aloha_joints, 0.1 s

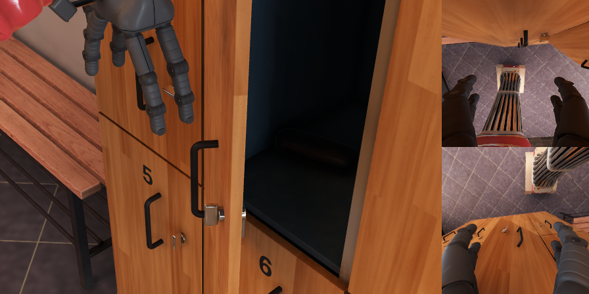R joints -11 115 30 113 -61 94 124, 372 -398 1257, 0 0 -100, 0 100 0, 126, tips 18 -73 147, 18 73 147, -18 73 147, -18 -73 147. L joints 113 5 -93 80 -69 92 -15, 467 -68 1216, 0 0 -100, 0 -100 0, 126, tips 18 74 147, 18 -74 147, -18 -74 147, -18 74 147. Torso joints 531. Camera 33 -1002 1693, 48 63 -60, 80 -60 2
[1.964, 0.081, -1.623, 1.398, -1.200, 1.614, -0.254, 1.00, 0.018, 0.074, 0.147, 0.018, -0.074, 0.147, -0.018, -0.074, 0.147, -0.018, 0.074, 0.147, -0.196, 2.009, 0.529, 1.978, -1.064, 1.647, 2.162, 1.00, 0.018, -0.073, 0.147, 0.018, 0.073, 0.147, -0.018, 0.073, 0.147, -0.018, -0.073, 0.147, 0.531]

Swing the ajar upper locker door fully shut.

[1.964, 0.080, -1.624, 1.400, -1.201, 1.613, -0.252, 1.00, 0.018, 0.074, 0.147, 0.018, -0.074, 0.147, -0.018, -0.074, 0.147, -0.018, 0.074, 0.147, -0.176, 1.929, 0.537, 2.045, -1.139, 1.630, 2.192, 0.93, 0.018, -0.064, 0.147, 0.018, 0.065, 0.147, -0.018, 0.065, 0.147, -0.018, -0.065, 0.147, 0.532]
